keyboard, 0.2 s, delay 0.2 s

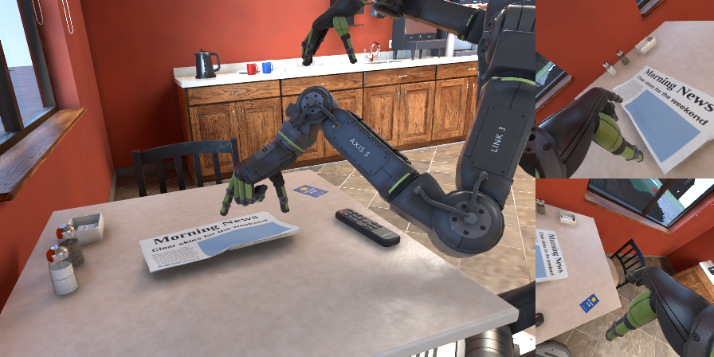R 145 47 979, 0 100 0, -89 0 45, 96, tips 15 -12 123, 21 106 124, 4 106 125, -13 107 122, -28 104 102. L -43 297 683, -10 99 5, 98 9 19, 72, tips 15 12 123, 16 -106 124, 6 -44 74, -10 -40 66, -21 -39 60. Camera 393, -2 33 94, 100 6 0

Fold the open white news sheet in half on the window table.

L> d3 f7 w4 k1 q6 l2 x1
